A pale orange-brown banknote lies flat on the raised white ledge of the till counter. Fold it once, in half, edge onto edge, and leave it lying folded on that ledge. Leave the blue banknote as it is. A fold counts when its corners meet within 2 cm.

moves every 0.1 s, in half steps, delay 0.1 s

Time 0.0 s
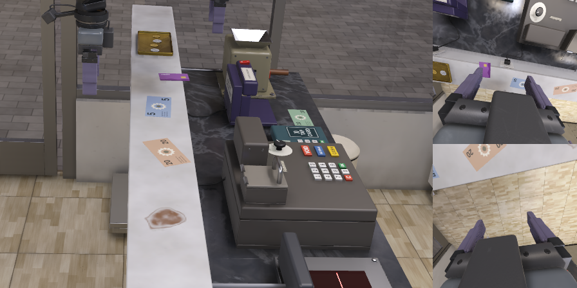C527 R445647614500600500510500400094e387552576 L512645724500600500510500400094e430622749

hold
B505500500
B518500500
B534500500
B542500500
B540500500
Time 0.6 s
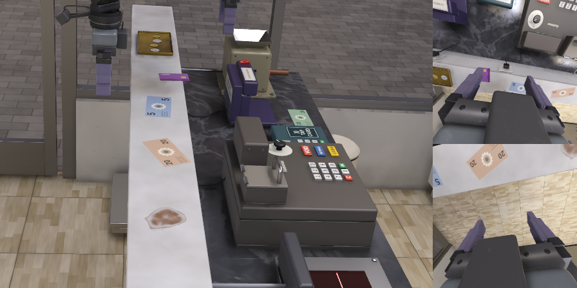C527 R455647615500600500510500400094e394552577 L521645725501600500510500400094e438622750

B528500500
B512500500
hold
hold
hold
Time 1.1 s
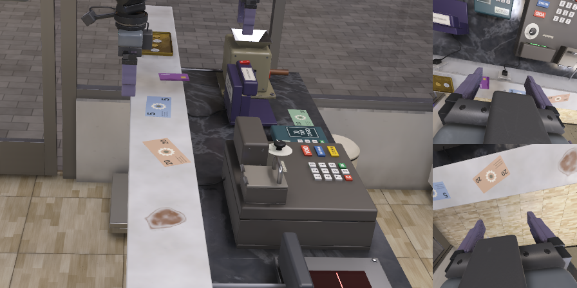C527 R465647616500600500510500400094e407552578 L531645726500600500510500400094e450622751

hold
hold
R518512512500492500460
R538528525500486500460
R549546534500480500460
R554558537500476500500
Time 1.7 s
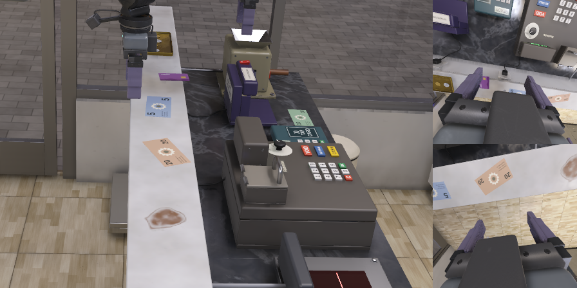C527 R469650618500600500515500401094e412551580 L531645726500600500510500400094e450622751

R552566537500474500500
R547572534500474498464
R540572529502476498500
R533566522502478498500
R524552515500482498500
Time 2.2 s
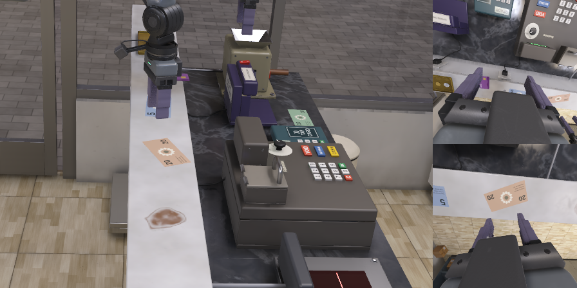C527 R482668627500600500538500407054e435553592 L531645726500600500510500400094e450622751

R513536508500488500500
R506520503
R502510502500498500500
R502504502
hold
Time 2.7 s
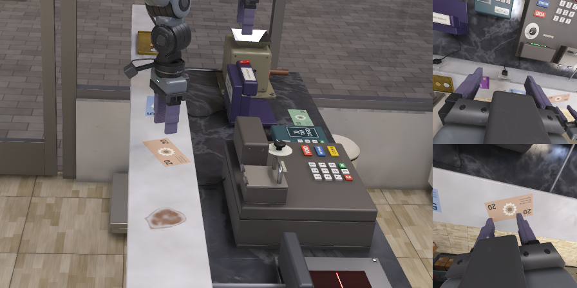C527 R486677630499600500547500412050e443557596 L531645726500600500510500400094e450622751

hold
hold
R498516500
R496532501500498500500
R496544501
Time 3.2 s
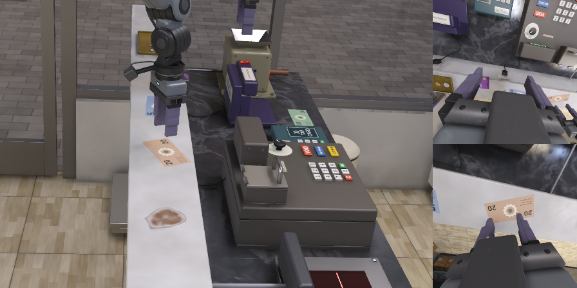C527 R485680630499600500547500412050e443557597 L531645726500600500510500400094e450622751

R496546499
R498540500
R498528500
R500520500
R500514498
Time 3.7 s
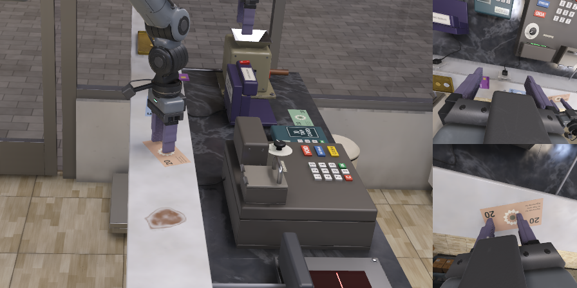C527 R485690630499600500548500412050e448563598 L531645726500600500510500400094e450622751

R500510500
hold
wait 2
R500504500500500500490
R500504500500500500490
R498504500500500500490
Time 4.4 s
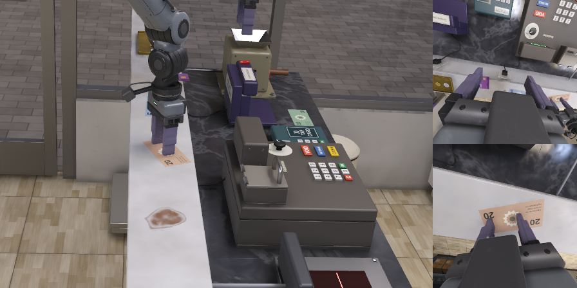C527 R485691630500600500548500412050e448564598 L531645726500600500510500400094e450622751

R498504500500500500490
R498504500500500500492
hold
hold
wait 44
R498494500
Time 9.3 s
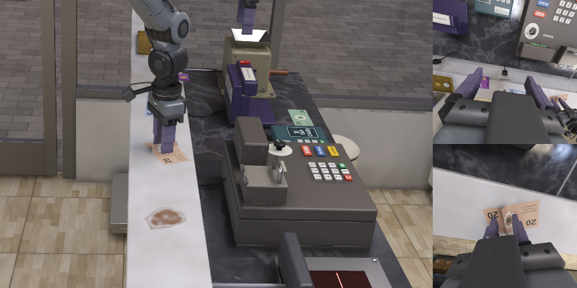C527 R485691630500600500548500412032e448564598 L531645726500600500510500400094e450622751

R498482498
R501468496
R505462491500500500518
R508464485
R511470478
